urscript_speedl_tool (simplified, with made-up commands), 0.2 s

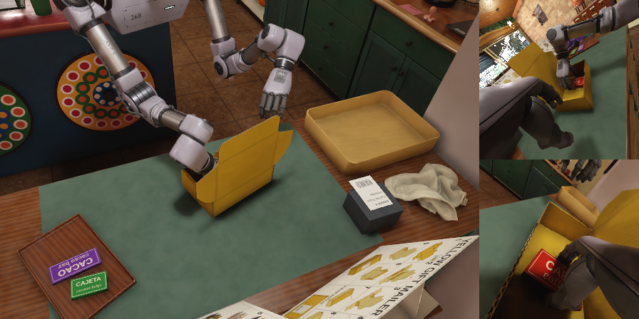R -15 870 728, 0 100 0, 90 0 43, 59, tips 15 8 124, 24 82 126, 5 81 125, -14 81 122, -35 79 109. L 130 737 936, -6 99 -16, 34 17 92, 57, tips 15 -11 125, 24 -82 125, 5 -83 125, -14 -83 122, -36 -83 109. Base. Camera 888, 4 72 69, 100 -5 0

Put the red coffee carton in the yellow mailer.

right: speedl(in_tool([0.000, 0.000, 0.000, 0.00, 0.00, 0.00]), a=5)
right: rq_move(77)
right: set_thumb([0.000, -0.008, -0.002])
right: set_index([0.005, 0.017, 0.000])
right: set_middle([0.000, 0.017, 0.000])
right: set_ring([-0.005, 0.021, 0.000])
right: set_little([-0.002, 0.024, 0.005])
left: speedl(in_tool([0.000, 0.000, 0.000, 0.00, 0.00, 0.00]), a=5)
left: rq_move(104)
left: set_thumb([0.000, 0.000, 0.000])
left: set_index([0.000, 0.000, 0.000])
left: set_middle([0.000, 0.000, 0.000])
left: set_ring([0.000, 0.000, 0.000])
left: set_little([0.000, 0.000, 0.000])
set_base([0.000, 0.000, 0.00])
